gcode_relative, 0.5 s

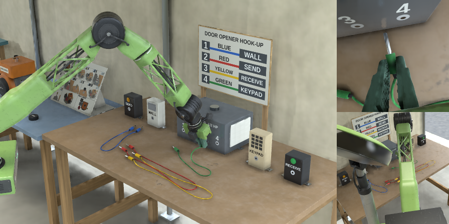R 992 -15 843, 35 26 -90, 60 -80 0, 12. Base. Camera 386 -2067 1880, 20 90 -38, 97 -22 -2

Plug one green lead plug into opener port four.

G91 G1 X19.1 Y-11.6 Z-2.8 A-0.2 B-0.2 C-3.5 S0.0
